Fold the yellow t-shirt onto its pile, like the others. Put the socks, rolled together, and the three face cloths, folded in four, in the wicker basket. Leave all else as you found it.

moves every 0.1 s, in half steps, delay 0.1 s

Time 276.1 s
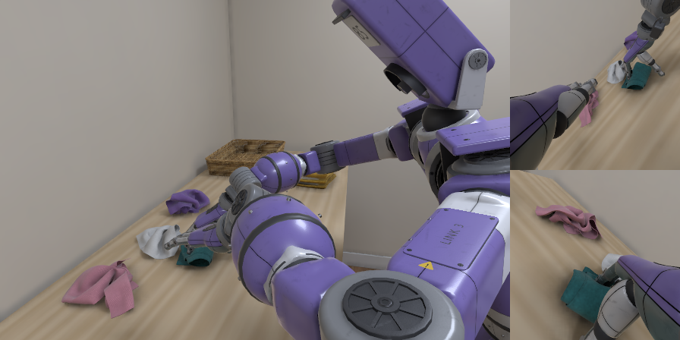C518 R463627463498600500400498501096t515490624i521602625m504604626r487604622e553573502 L475599393486598511575517436029t555396574i527357597m504347602r483355597e522553300

R538504501i500504498
R539504499m500497500
R538506498i500505498m500498500
R537504500i500506497m500499500
R531504501
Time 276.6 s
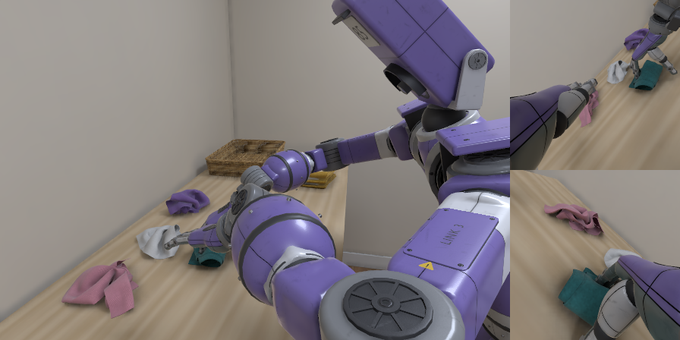C518 R472627463498600500400498501096t515490624i521602625m504602626r487605622e558572507 L475599393486598511575517436029t555396574i527357597m504347602r483355597e522553299

R524504502i500506497m500499500
R513506501
Ri501506497m500499501
Rm500499501
hold
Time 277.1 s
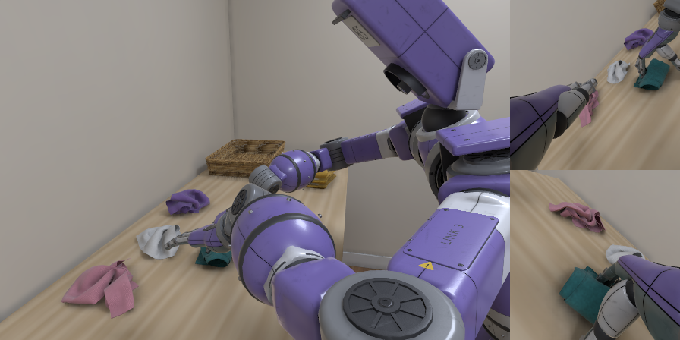C518 R477627463499600500400499501096t515490624i521606624m504604625r487605622e562572509 L475599393486598511575517436029t555396574i527357597m504347602r483355597e522553299

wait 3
R500496500
R500486500
R500474500m500498500
R498464499i500501499
R491460500i500499501
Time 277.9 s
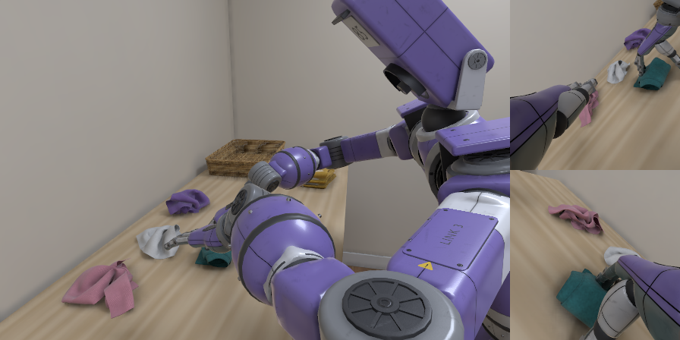C518 R477623463500600500400500501096t515490624i522606624m504603626r487605622e561571510 L475599393487598511575517436029t555396574i527357597m504347602r483355597e522553299

R487462499i500498501m500501500
R475470500m500502500
R468480501e474484488
R461486501
R461492501
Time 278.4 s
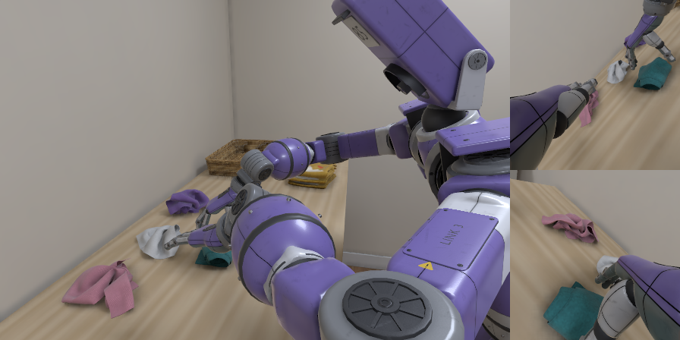C518 R471616463500600500400500501096t515490624i521604625m504604626r487605622e557567508 L475599393487598511575517436029t555396574i527357597m504347602r483355597e522553299

R462502502
R467514502
R474518502
R483516502
R493510501
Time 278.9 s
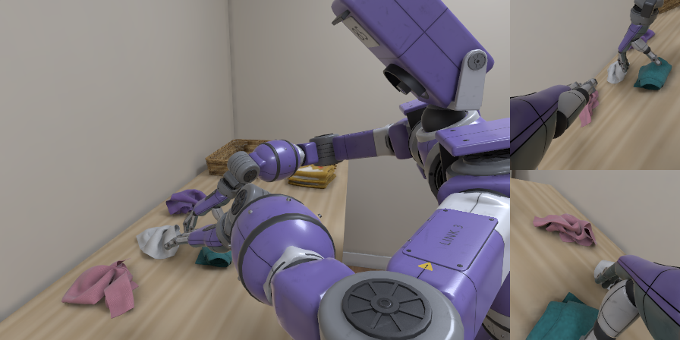C518 R463618463500600499400500501096t515490624i521604625m504604626r487605622e552567504 L475599393486598511575517436029t555396574i527357597m504347602r483355597e522553299

hold
hold
hold
R505498498500502500500t500498500i500501500m500502500r500501500
R512496500500504500500i500502499r500502500
R521496500500506500500
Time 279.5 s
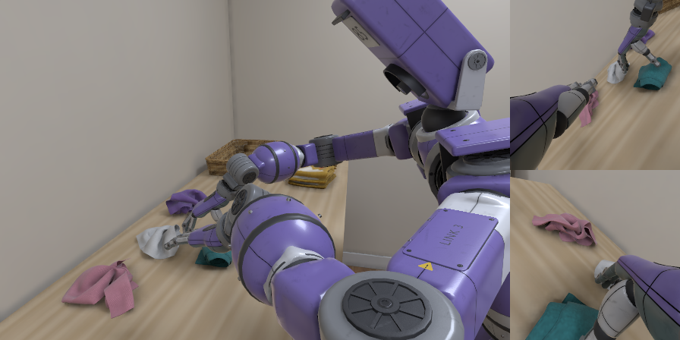C518 R463619463500600500400500501096t515489623i521604625m504605626r487605622e551568503 L475599393487598511575517436029t555396574i527357597m504347602r483355597e522553299

R524498502500506500500
R521504500500506500500
R513512501
R507522499
R504526500501500498500
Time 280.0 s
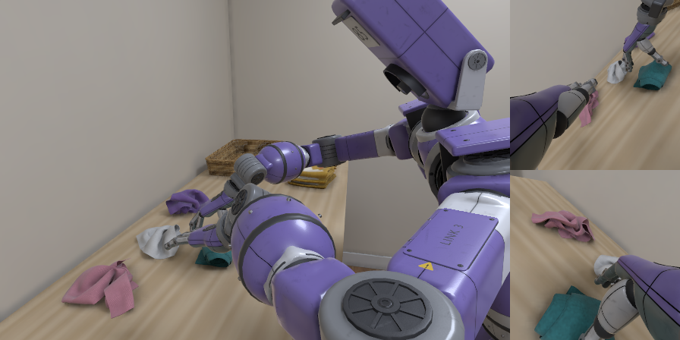C518 R468619463499600500400499506096t515488623i521602625m504606626r487607622e554569505 L475599393487598511575517436029t555396574i527357597m504347602r483355597e522553299

R501528498
R498528499
R500530500e500506496
R502528501
R500522500
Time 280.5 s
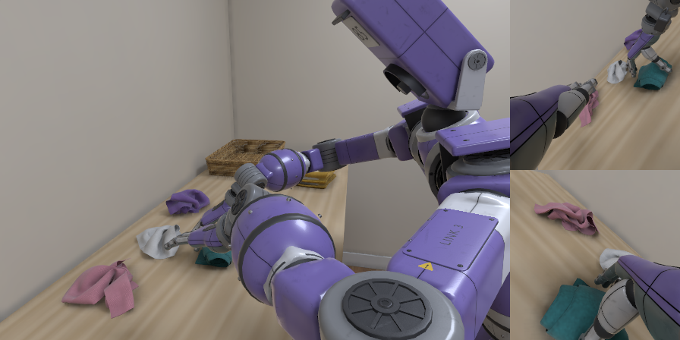C518 R468626463500600500400500506096t515488623i521602625m504606626r487607622e555572504 L475599393486598511575517436029t555396574i527357597m504347602r483355597e522553299

R500518500
hold
hold
hold
Rt500509502i500497500m500495500r500494500
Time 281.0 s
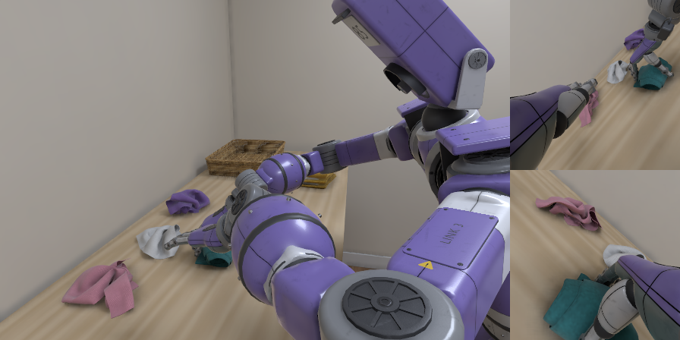C518 R468630463500600500400500506096t515488623i521602625m504606626r487607622e555573504 L475599393487598511575517436029t555396574i527357597m504347602r483355597e522553299

Rt500514502i500491500m500489500r500489500
Rt500514501i500492500m500489500r500489500
Ri500494499m500489500r500489500
Ri500493499m500489500r500489500
Rt500503498i500491499m500489499r500489500
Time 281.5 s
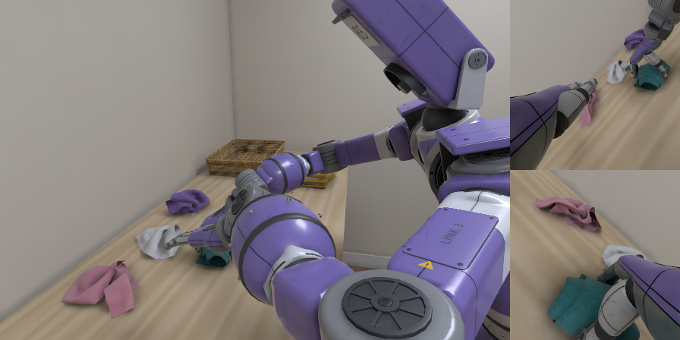C518 R468630463500600500400500506073t515504625i521591626m504592626r487592622e555573504 L475599393486598511575517436029t555396574i527357597m504347602r483355597e522553299

Rt500508500i500490500m500488500r500489500
Rt500512500i500488500m500488500r500488500
Rt500511500i500488500m500488500r500488500
Rt500510500i500488500m500489500r500489500
Rt500510500i500494500m500495500r500494500
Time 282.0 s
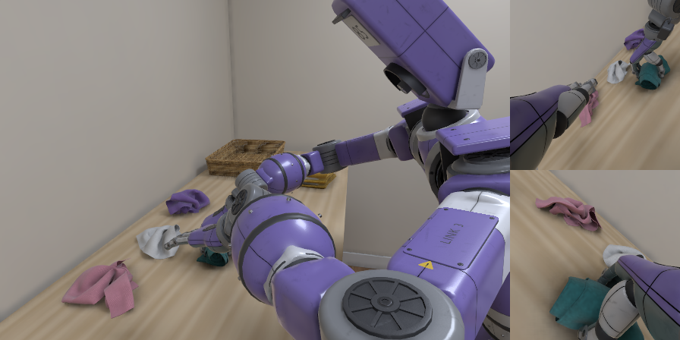C518 R468630463500600500400500506044t515515625i521574625m504574625r487574622e555573504 L475599393486598511575517436029t555396574i527357597m504347602r483355597e522553299

Rt499500500i500499500m500499500r500495500
Rt500507499i500495499m500497499r500494500
Rt501514497i500490498m500493498r500493500
Rt501518496i500488497m500493498
Rt501515497i500491498m500494499r500496499
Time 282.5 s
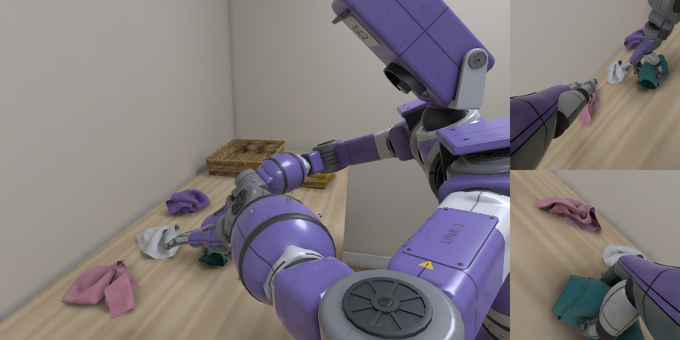C518 R468630463500600500400500506025t516526624i521564625m504567624r487564622e555573504 L475599393486598511575517436029t555396574i527357597m504347602r483355597e522553299

Ri500493499m500495500r500496499
Rt500504499i499496499
Rt500502500i499496500r500496500
Rt499501500i500497500
Rt499500500i500498500m500498500r501497500
Rt499500500r501497500
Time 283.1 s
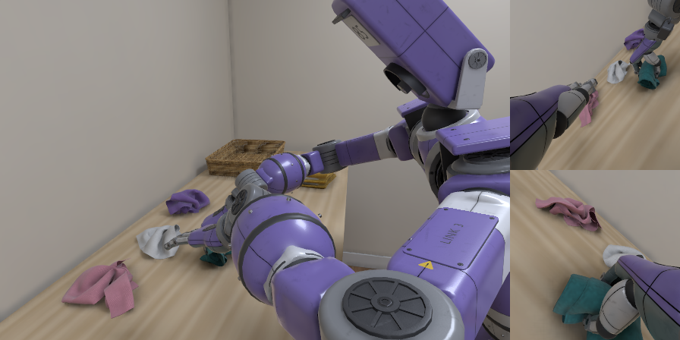C518 R468630463500600500400500506018t516529623i521561625m504562625r487559622e555573504 L475599393486598511575517436029t555396574i527357597m504347602r483355597e522553299

Rt499500500
Ri500499500
Rt499500500
hold
Ri500499500
Rt500501500
R500500500
Rt500501500
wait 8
R500500500
hold
hold
hold
hold
hold
hold
hold
R500488500
R500472500
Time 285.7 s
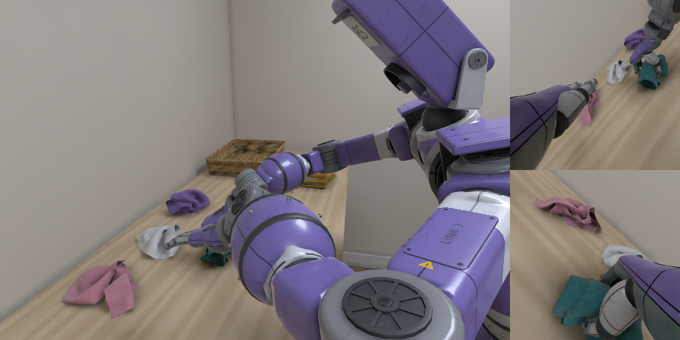C518 R468629463500600500400500506021t515525624i521561625m504562625r488557622e555573504 L475599393486598511575517436029t555396574i527357597m504347602r483355597e522553299

R500454500
R500442500
R498436504
R496434507
R496440516500502500500e499468511
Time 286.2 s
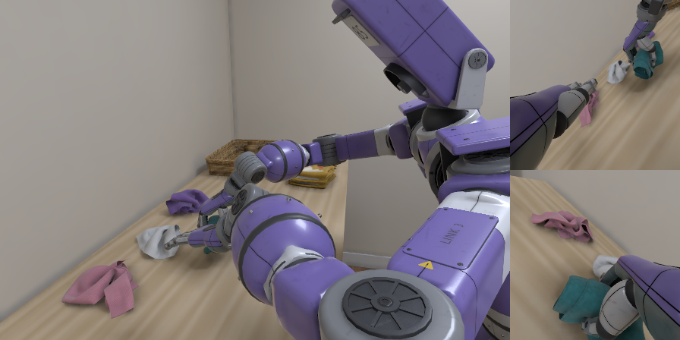C518 R468616464500600500400500506021t515525624i521561625m504561625r488557622e555568506 L475599393486598511575517436029t555396574i527357597m504347602r483355597e522553299

R493442526499504502500e500468512
R488446534501504503500e504470514
R487450541501504503500
R486456542501504503500
R486458547500506504500
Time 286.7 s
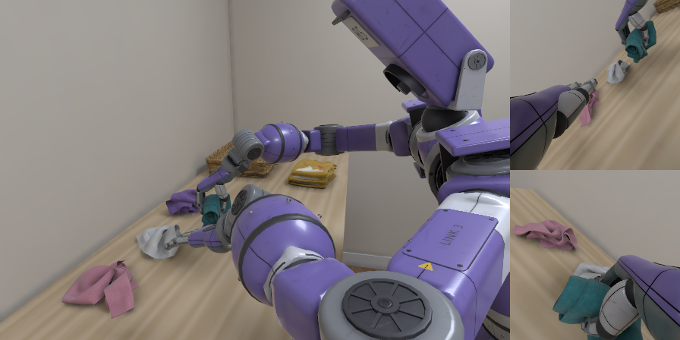C518 R465602472498600500400498510021t515525624i521561625m504561625r488557622e555561508 L475599393487598511575517436029t555396574i527357597m504347602r483355597e522553299

R486464551500506504500
R485466556501506503500
R485472556501506503500
R486474559501506503500
R486478559500506504500
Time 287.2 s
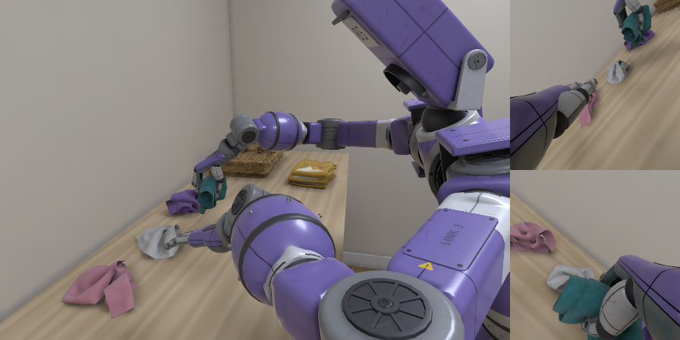C518 R461593486495600501401495515021t515525624i521561625m504561625r488557622e556557511 L475599393486598511575517436029t555396574i527357597m504347602r483355597e522553299

R486482559502506505500
R487486561
R488490560501504503500
R490494552501504503500e503490504
R493496537501504503500
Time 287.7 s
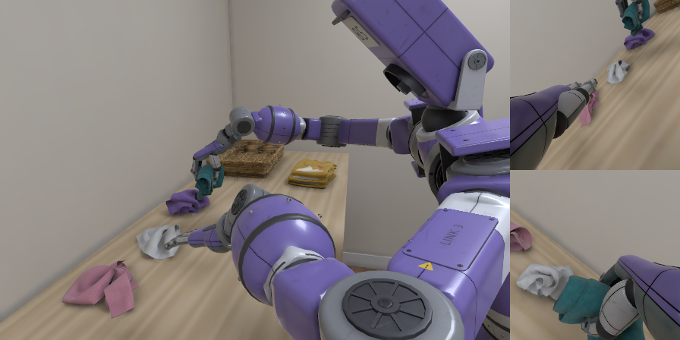C518 R458589501492600501402492519021t515525624i521561625m504561625r488557622e558555512 L475599393486598511575517436029t555396574i527357597m504347602r483355597e522553299

R497498519
R499500506
hold
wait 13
B500499500
B500497500
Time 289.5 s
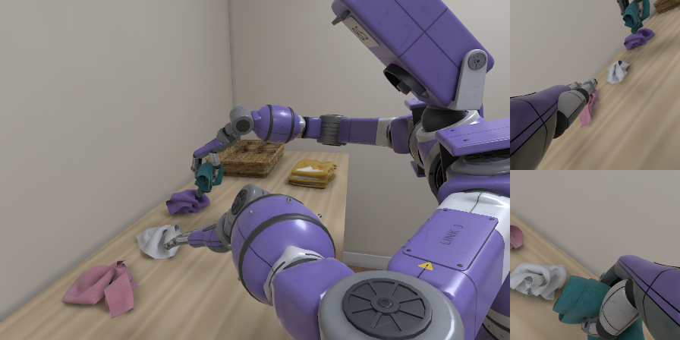C518 R457589505491600502402491520021t515525624i521561625m504561625r488557622e558554512 L475599393487598511575517436029t555396574i527357597m504347602r483355597e522553299

B500495500
B500494500
B500492500
B500491500
B500491500
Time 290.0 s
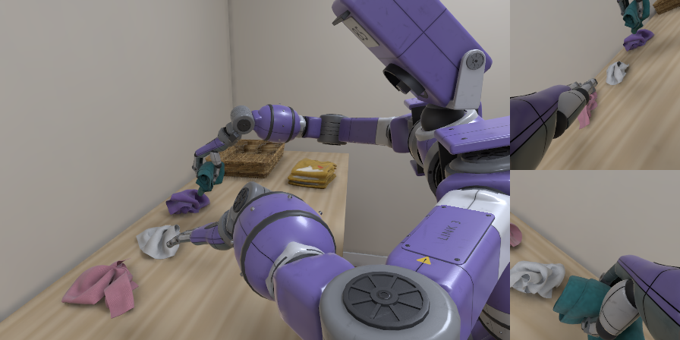C518 R458589507491600502402491520021t515525624i521561625m504561625r488557622e559554515 L476599395487598511575517436029t555396574i527357597m504347602r483355597e523553302

B500490500
B500490500
B500489500
B500489500
B500490500
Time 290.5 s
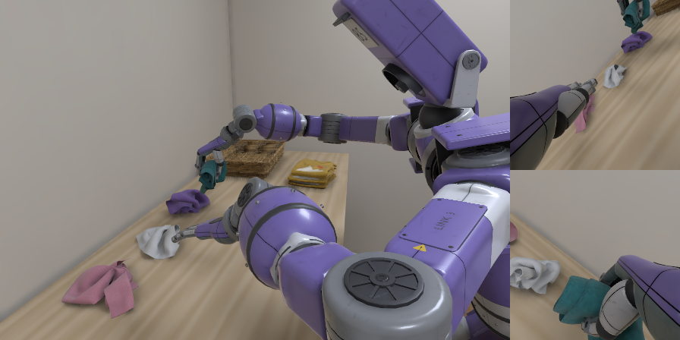C518 R459589512491600502402491520021t515525624i521561625m504561625r488557622e560554520 L477599400487598511575517436029t555396574i527357597m504347602r483355597e524553307

B500490500
B500491500
B500492500
B500493500
B500494500
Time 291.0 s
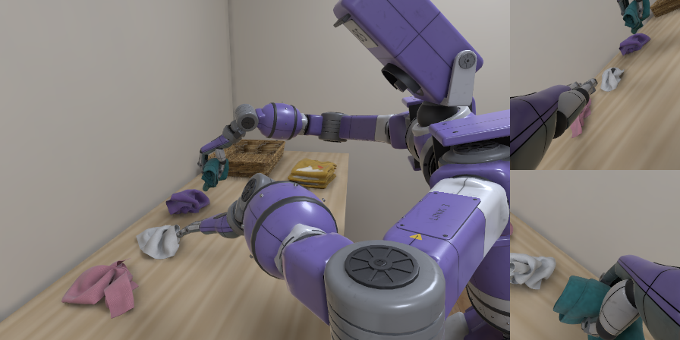C518 R461589517491600502402491520021t515525624i521561625m504561625r488557622e562554525 L479599405486598511575517436029t555396574i527357597m504347602r483355597e525553312

B500495500
hold
hold
B500499500
B500498500
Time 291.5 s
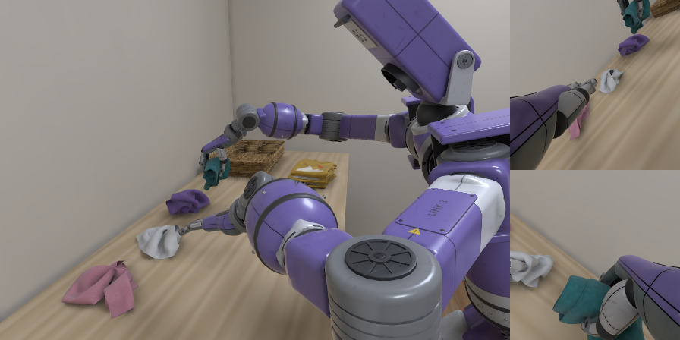C518 R461589519491600502402491520021t515525624i521561625m504561625r488557622e562554527 L479599407486598511575517436029t555396574i527357597m504347602r483355597e526553314

B500496500
B500495500
B500493500
B500492500
B500491500
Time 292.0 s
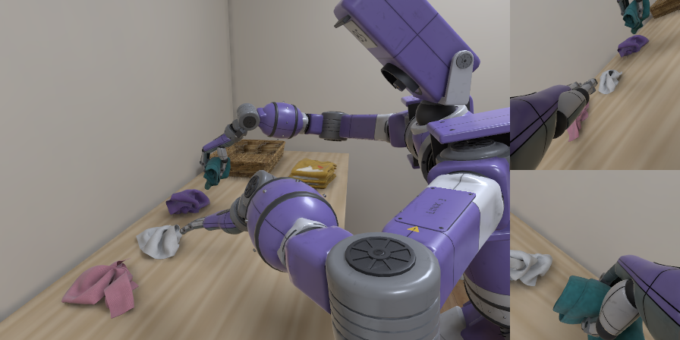C518 R462589521491600502402491520021t515525624i521561625m504561625r488557622e563554529 L480599409487598511575517436029t555396574i527357597m504347602r483355597e527553316

B500491500
B500490500
B500489500
B500489500
B500489500
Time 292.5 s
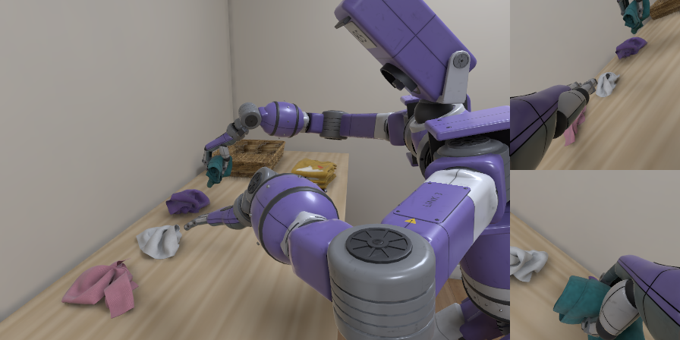C518 R463589526491600502402491520021t515525624i521561625m504561625r488557622e564554533 L481599414487598511575517436029t555396574i527357597m504347602r483355597e528553321

B500490500
B500491500
B500492499
B500492500
B500493500
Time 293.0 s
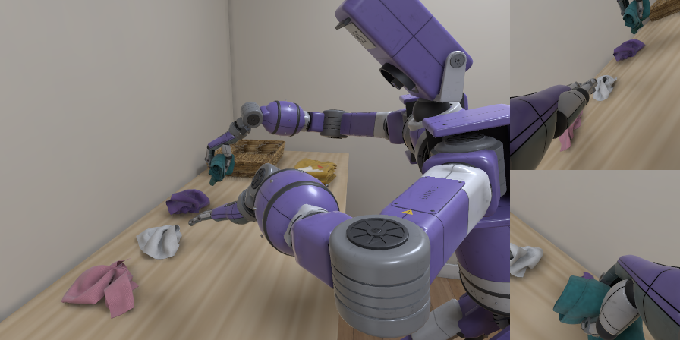C518 R465589531491600502402491520021t515525624i521561625m504561625r488557622e566554538 L483599419487598511575517436029t555396574i527357597m504347602r483355597e529553326

B500495500
B500496500
hold
hold
B500499500
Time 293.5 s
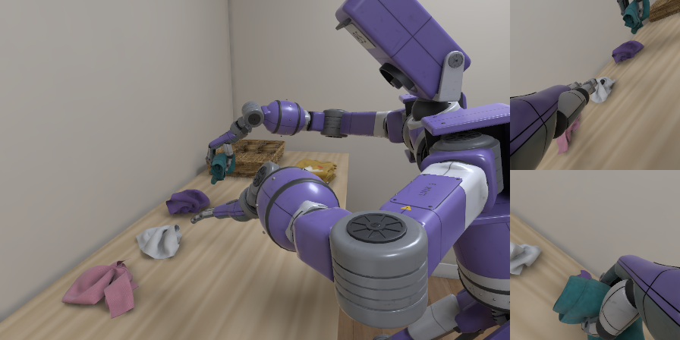C518 R465589533491600502402491520021t515525624i521561625m504561625r488557622e566554541 L483599422486598511575517436029t555396574i527357597m504347602r483355597e530553328

B500497500
B500495500
B500494500
B500493500
B500492500
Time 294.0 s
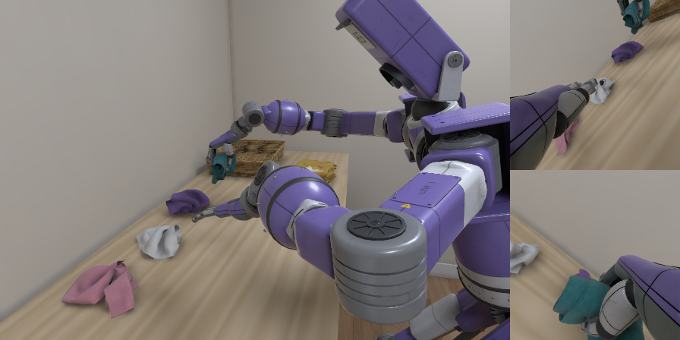C518 R466589535491600502402491520021t515525624i521561625m504561625r488557622e567554543 L484599423487598511575517436029t555396574i527357597m504347602r483355597e530553330

B501491499
B501490499
B500490500
B500490501
B500489500
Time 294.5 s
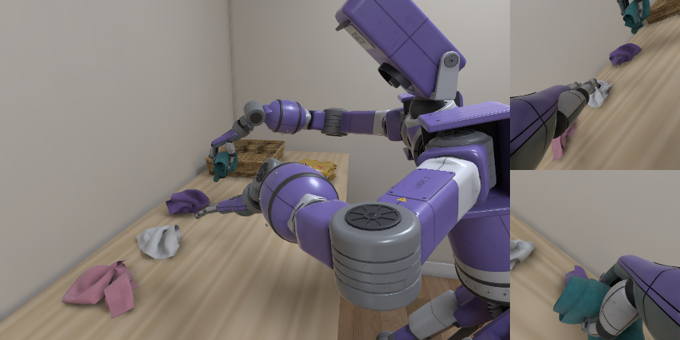C518 R467589540491600502402491520021t515525624i521561625m504561625r488557622e568554547 L485599428487598511575517436029t555396574i527357597m504347602r483355597e531553334

B500489500
B500490500
B500491500
B500491500
B500492500
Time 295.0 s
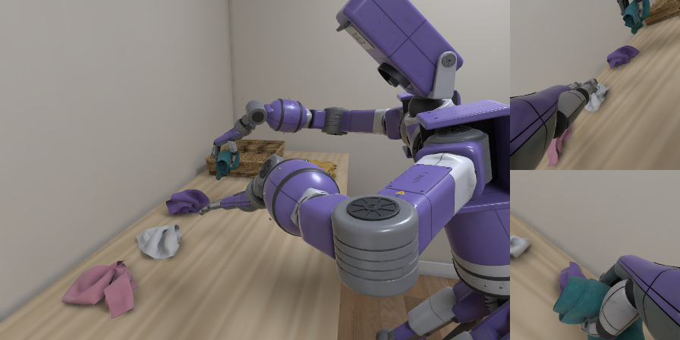C518 R468589545491600502402491520021t515525624i521561625m504561625r488557622e569554552 L486599433487598511575517436029t555396574i527357597m504347602r483355597e533553340

B500494500
B500496500
B500497500
hold
hold
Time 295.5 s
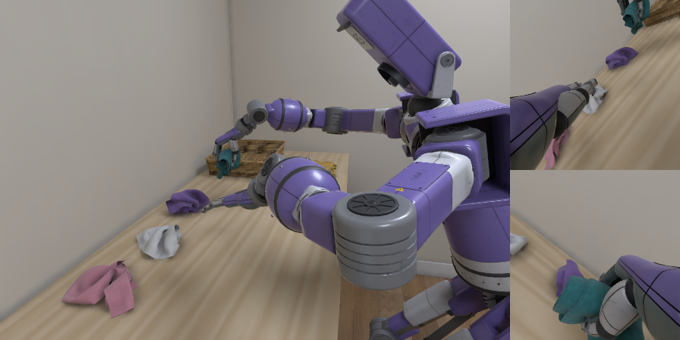C518 R469589548491600502402491520021t515525624i521561625m504561625r488557622e570554555 L487599436487598511575517436029t555396574i527357597m504347602r483355597e534553342

B500498500
B500497500
B500495500
B500494500
B500492500
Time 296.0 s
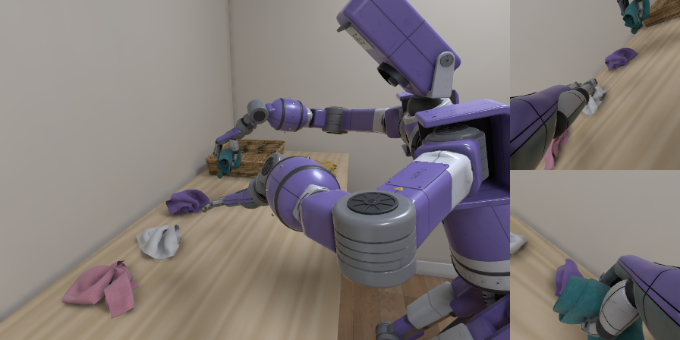C518 R469589549491600502402491520021t515525624i521561625m504561625r488557622e571554556 L488599437487598511575517436029t555396574i527357597m504347602r483355597e534553344

B500491500
B500491500
B500490500
B500490500
B500489500
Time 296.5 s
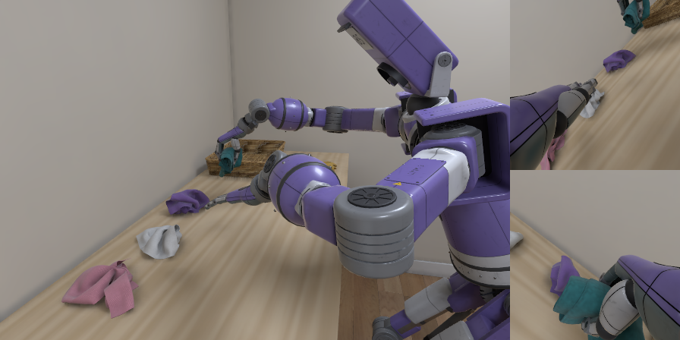C518 R471589553491600502402491520021t515525624i521561625m504561625r488557622e572554561 L489599441487598511575517436029t555396574i527357597m504347602r483355597e535553348

B500490500
B500490500
B500490500
B500490500
B500492500
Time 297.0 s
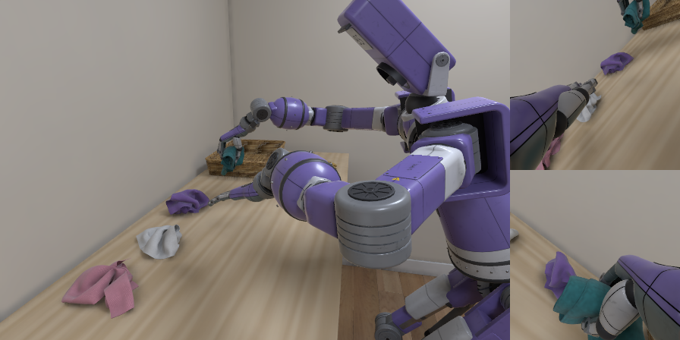C518 R472589558491600502402491520021t515525624i521561625m504561625r488557622e573554566 L490599447487598511575517436029t555396574i527357597m504347602r483355597e537553353

B500493499
B500494500
B500496500
B500498500
hold
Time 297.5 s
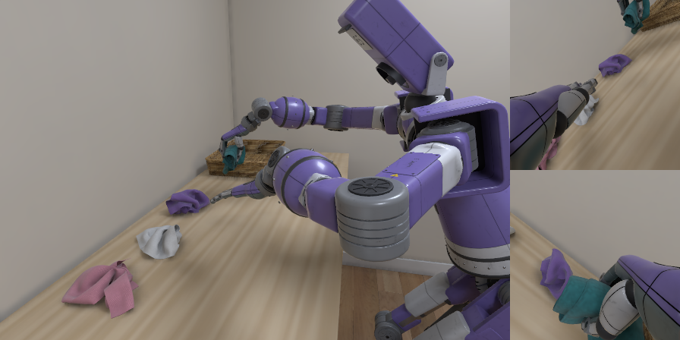C518 R473589562491600502402491520021t515525624i521561625m504561625r488557622e574554569 L491599450486598511575517436029t555396574i527357597m504347602r483355597e538553357

B500499500
B500498500
B500496500
B500495500
B500493500
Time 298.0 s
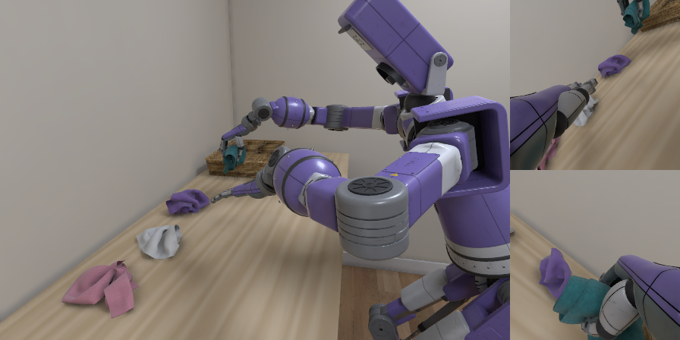C518 R474589563491600502402491520021t515525624i521561625m504561625r488557622e575554570 L491599451487598511575517436029t555396574i527357597m504347602r483355597e538553358

B500492500
B500491500
B500490500
B500490500
B500490500
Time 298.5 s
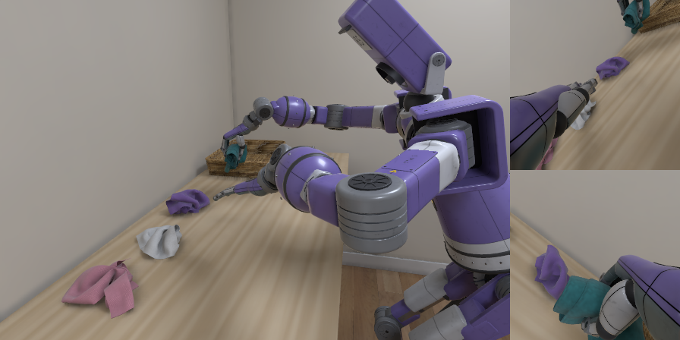C518 R475589567491600502402491520021t515525624i521561625m504561625r488557622e576554574 L493599455487598511575517436029t555396574i527357597m504347602r483355597e539553362

B500489500
B500489500
B500490500
B500490500
B500491500
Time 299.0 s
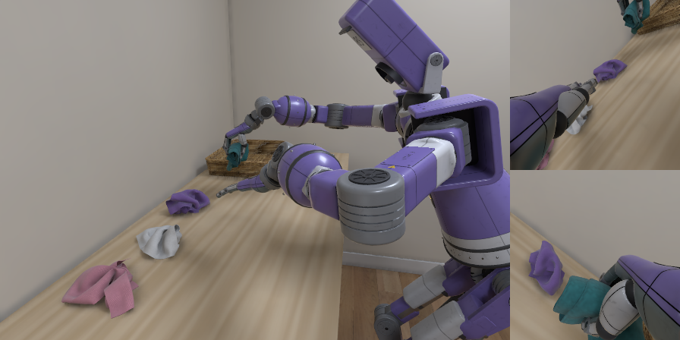C518 R476589572491600502402491520021t515525624i521561625m504561625r488557622e577554580 L494599461487598511575517436029t555396574i527357597m504347602r483355597e541553367

B500492500
B500494500
B500495500
B500496500
hold
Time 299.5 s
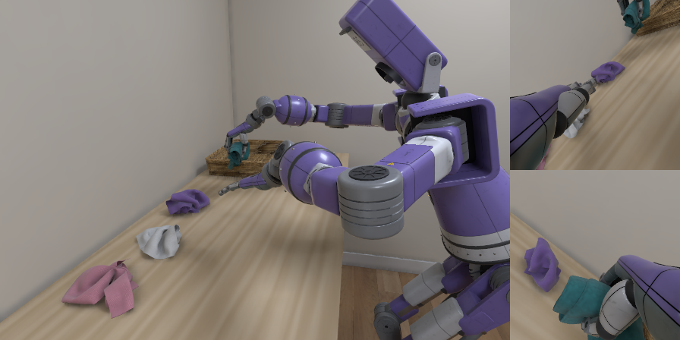C518 R477589576491600502402491520021t515525624i521561625m504561625r488557622e578554583 L495599464487598511575517436029t555396574i527357597m504347602r483355597e542553371

hold
B500499500
B500497500
B500496500
B500494500
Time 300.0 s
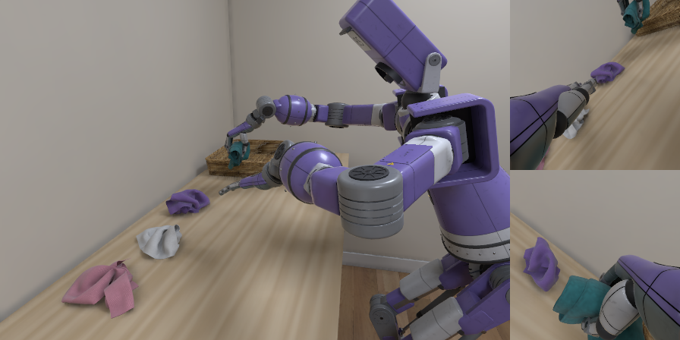C518 R477589577491600502402491520021t515525624i521561625m504561625r488557622e579554584 L495599465487598511575517436029t555396574i527357597m504347602r483355597e542553372

B500493500
B501492500
B501491500
B500490500
B500489500
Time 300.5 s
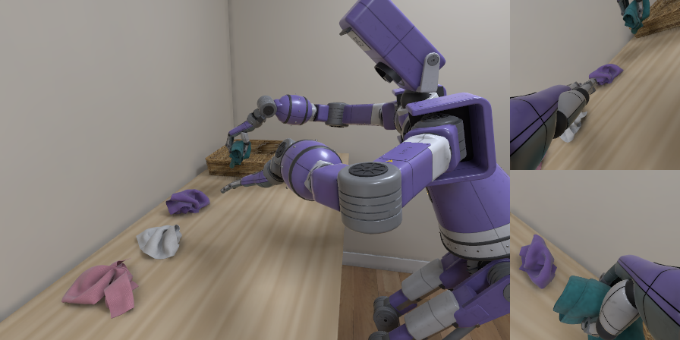C518 R478589581491600502402491520021t515525624i521561625m504561625r488557622e579554588 L496599469487598511575517436029t555396574i527357597m504347602r483355597e543553375

B500489500
B500490500
B500490500
B500490500
B500490500
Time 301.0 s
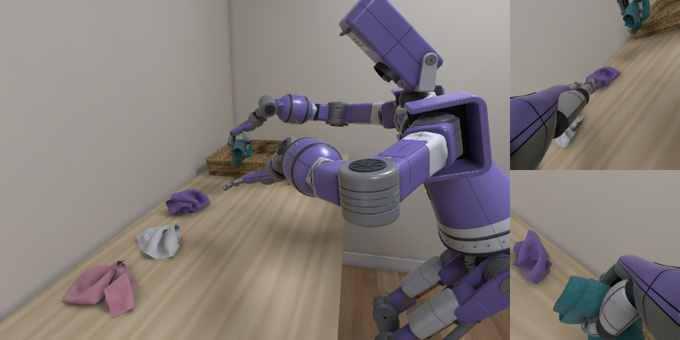C518 R480589586491600502402491520021t515525624i521561625m504561625r488557622e581554593 L498599474487598511575517436029t555396574i527357597m504347602r483355597e544553381

B500491500
B500493500
B500494500
B500496500
B500497500
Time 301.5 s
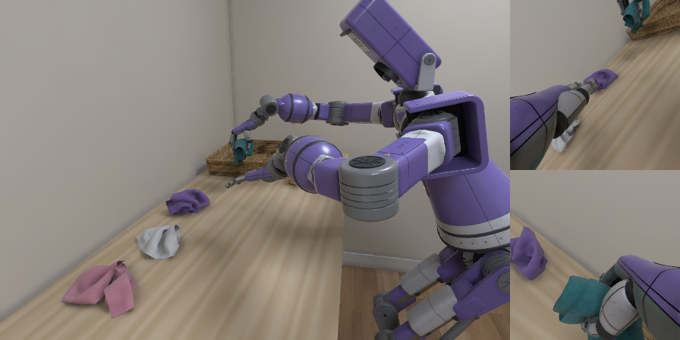C518 R481589590491600502402491520021t515525624i521561625m504561625r488557622e582554597 L499599478487598511575517436029t555396574i527357597m504347602r483355597e545553385

hold
B500499500
B500498500
B500497500
B500495499
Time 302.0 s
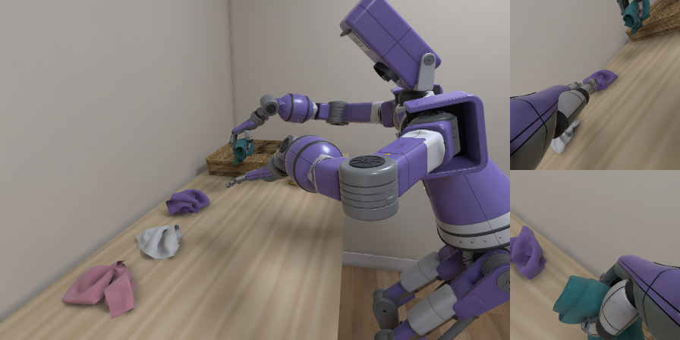C518 R481589591491600502402491520021t515525624i521561625m504561625r488557622e582554599 L499599479487598511575517436029t555396574i527357597m504347602r483355597e546553386

B500494499
B500492500
B500491501
B500490500
B500490500
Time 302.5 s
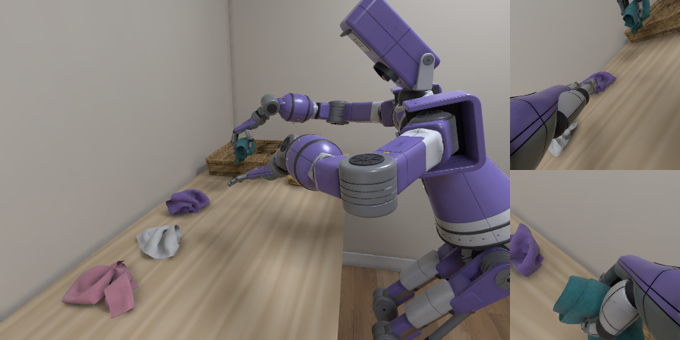C518 R482589594491600502402491520021t515525624i521561625m504561625r488557622e583554602 L500599483487598511575517436029t555396574i527357597m504347602r483355597e547553389

B500490500
B500490500
B500489500
B500489500
B500490500
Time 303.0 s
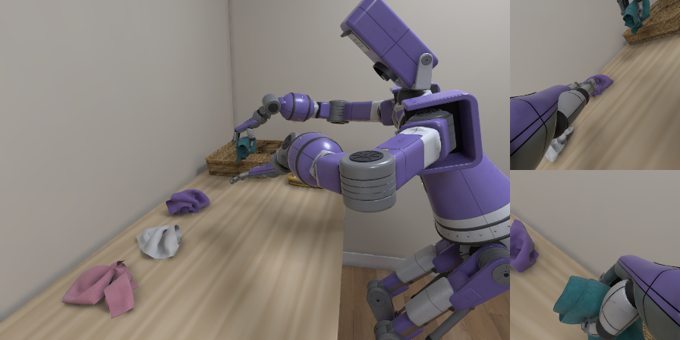C518 R484589599491600502402491520021t515525624i521561625m504561625r488557622e585554607 L502599488487598511575517436029t555396574i527357597m504347602r483355597e548553394

B500491500
B500492500
B500493500
B500495500
B500496500
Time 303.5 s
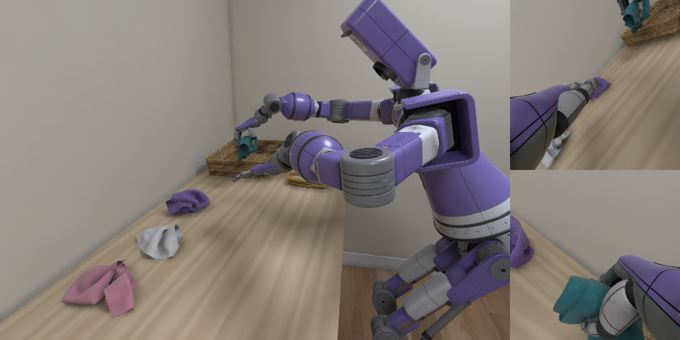C518 R485589604491600502402491520021t515525624i521561625m504561625r488557622e586554612 L503599492487598511575517436029t555396574i527357597m504347602r483355597e549553399

hold
B500499500
B500499500
B500497500
B500496500
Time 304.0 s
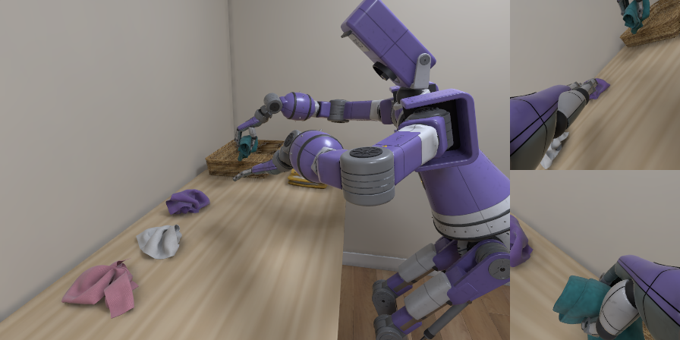C518 R485589605491600502402491520021t515525624i521561625m504561625r488557622e587554613 L503599493487598511575517436029t555396574i527357597m504347602r483355597e550553400

B500495500
B500494500
B500492500
B500491500
B500490500
